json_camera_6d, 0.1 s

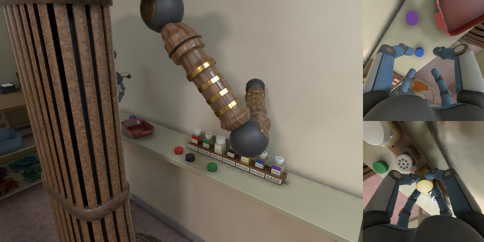R 314 119 1165, -1 92 38, 85 21 -48, 42, tips 0 -26 178, 27 -9 178, 9 36 178, -33 8 178. L -446 -151 1638, 0 92 39, 77 25 -59, 75, tips 0 47 179, 47 0 179, 0 -47 179, -47 0 179. Base. Camera 1531, 1 -92 -39
{"right": {"position": [0.314, 0.119, 1.165], "rotation": [0.524, -0.324, 0.788, 0.852, 0.205, -0.482], "gripper": 0.042, "thumb": [0.000, -0.026, 0.178], "index": [0.027, -0.009, 0.178], "middle": [0.009, 0.036, 0.178], "ring": [-0.033, 0.008, 0.178]}, "left": {"position": [-0.446, -0.151, 1.638], "rotation": [0.639, -0.298, 0.709, 0.769, 0.249, -0.589], "gripper": 0.075, "thumb": [0.000, 0.047, 0.179], "index": [0.047, 0.000, 0.179], "middle": [0.000, -0.047, 0.179], "ring": [-0.047, 0.000, 0.179]}, "base": [0.000, 0.000, 0.000]}

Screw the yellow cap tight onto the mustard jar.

{"right": {"position": [0.314, 0.113, 1.162], "rotation": [0.527, -0.326, 0.785, 0.850, 0.207, -0.485], "gripper": 0.045, "thumb": [0.000, -0.028, 0.178], "index": [0.030, -0.007, 0.178], "middle": [0.008, 0.038, 0.178], "ring": [-0.035, 0.007, 0.178]}, "left": {"position": [-0.446, -0.151, 1.638], "rotation": [0.639, -0.298, 0.709, 0.769, 0.249, -0.589], "gripper": 0.075, "thumb": [0.000, 0.047, 0.179], "index": [0.047, 0.000, 0.179], "middle": [0.000, -0.047, 0.179], "ring": [-0.047, 0.000, 0.179]}, "base": [0.000, 0.000, 0.000]}
